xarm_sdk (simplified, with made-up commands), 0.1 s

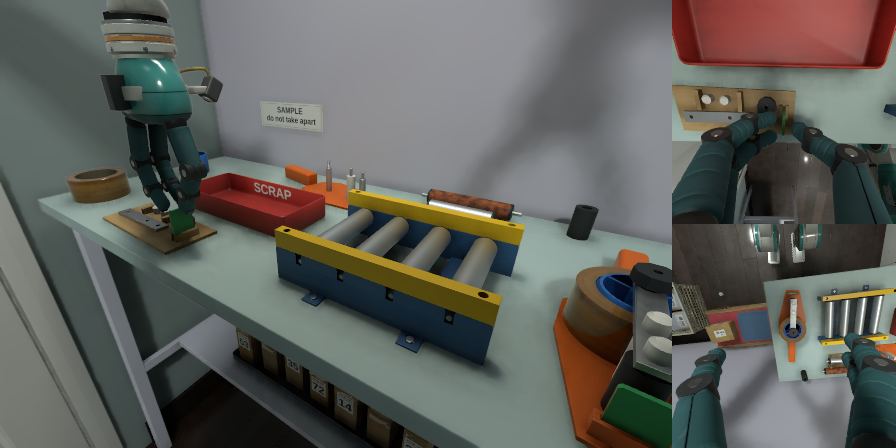R 408 -33 268, 0 0 -100, 0 100 0, 126, tips 0 -75 146, 12 74 147, -12 74 147. L 333 421 57, 1 0 -100, 3 -100 0, 15, tips 0 16 145, 12 -16 146, -12 -15 147. Base. Camera 165 56 189, 72 55 -42, 61 -79 0
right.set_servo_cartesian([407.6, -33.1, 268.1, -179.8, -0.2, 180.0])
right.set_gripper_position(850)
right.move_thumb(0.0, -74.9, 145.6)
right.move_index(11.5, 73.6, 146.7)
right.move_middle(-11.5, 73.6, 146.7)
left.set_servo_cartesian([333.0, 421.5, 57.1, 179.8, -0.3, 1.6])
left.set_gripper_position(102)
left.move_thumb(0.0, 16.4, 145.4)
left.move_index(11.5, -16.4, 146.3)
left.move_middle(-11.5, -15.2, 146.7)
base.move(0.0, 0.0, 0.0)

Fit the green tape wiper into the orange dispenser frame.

right.set_servo_cartesian([407.7, -33.1, 268.1, -179.8, -0.2, 180.0])
left.set_servo_cartesian([333.0, 421.5, 46.1, 180.1, -0.4, 1.6])
left.set_gripper_position(54)
left.move_thumb(0.0, 11.4, 143.4)
left.move_index(11.5, -13.4, 145.3)
left.move_middle(-11.5, -11.2, 145.6)
base.move(-0.1, 0.2, 0.0)
